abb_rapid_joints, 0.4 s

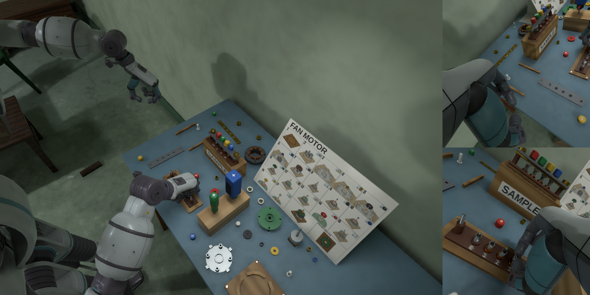R joints 1 13 -31 126 -13 -77 30, 454 -29 27, 7 1 -100, 99 7 7, 0, tips 24 43 133, 27 71 135, 9 54 87. L joints 34 79 -40 117 87 -56 4, 488 368 186, -29 -10 -95, -84 50 21, 8, tips 24 -38 133, 26 -78 135, 9 -54 93. Torso joints 563. Base. Camera 286 -554 999, 32 53 -79, 84 -55 -2
T_ROB_R: MoveAbsJ [0.8,13.0,-30.9,125.7,-12.8,-76.7,29.7], vmax, fine, tool0;
T_ROB_R: g_MoveTo 0.0;
T_ROB_R: Set_thumb [23.9,43.2,132.9];
T_ROB_R: Set_index [27.1,70.6,135.4];
T_ROB_R: Set_middle [8.9,54.1,87.0];
T_ROB_L: MoveAbsJ [34.0,79.3,-40.3,116.5,86.5,-56.2,4.2], vmax, fine, tool0;
T_ROB_L: g_MoveTo 7.7;
T_ROB_L: Set_thumb [24.0,-37.9,133.0];
T_ROB_L: Set_index [26.1,-78.1,135.4];
T_ROB_L: Set_middle [8.8,-54.0,92.6];
Set_torso [563.0];
Set_base [0.0,0.0,0.0];

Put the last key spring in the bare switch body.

T_ROB_R: MoveAbsJ [0.4,13.1,-30.9,124.7,-13.0,-75.3,30.1], vmax, fine, tool0;
T_ROB_R: Set_thumb [24.1,44.6,132.5];
T_ROB_R: Set_index [27.3,69.3,134.9];
T_ROB_R: Set_middle [8.8,54.1,86.9];
T_ROB_L: g_MoveTo 7.8;
T_ROB_L: Set_index [26.0,-78.1,135.3];
T_ROB_L: Set_middle [8.0,-54.0,92.2];
Set_base [0.0,-0.1,0.0];
